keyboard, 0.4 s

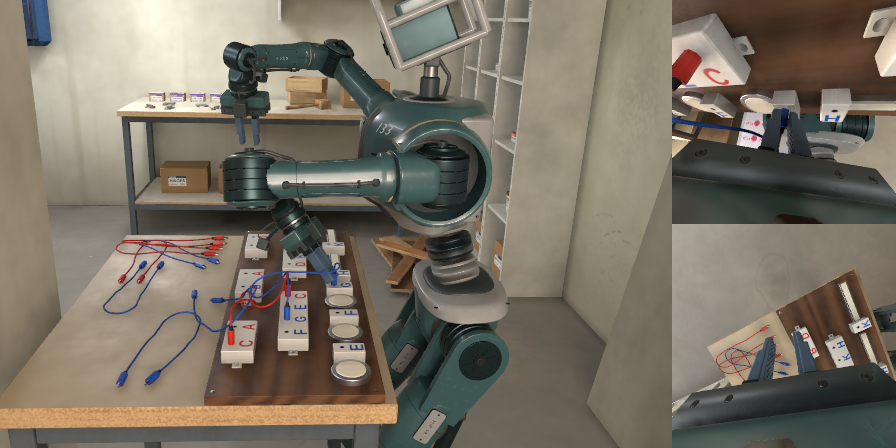R -208 294 1541, 5 96 26, 98 0 -20, 26. L 1 512 1202, 58 78 -23, 36 0 93, 11. Base. Camera 1432, 1 31 95, 100 -3 0

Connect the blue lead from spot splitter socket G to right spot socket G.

L> r5 z15
